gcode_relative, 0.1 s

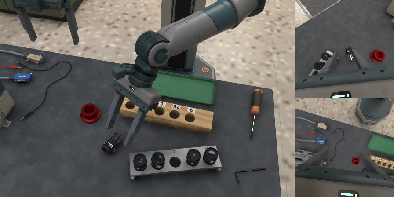R 594 -412 208, 0 0 -100, 0 100 0, 128. L 843 -168 94, 44 -32 -84, -59 -81 0, 66. Camera 1209 -43 727, -62 -7 -78, -12 99 0

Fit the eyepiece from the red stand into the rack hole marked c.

T2 G91 G1 X0.7 Y-5.6 Z-4.1 A-0.5 B-0.2 C1.4 S69.7
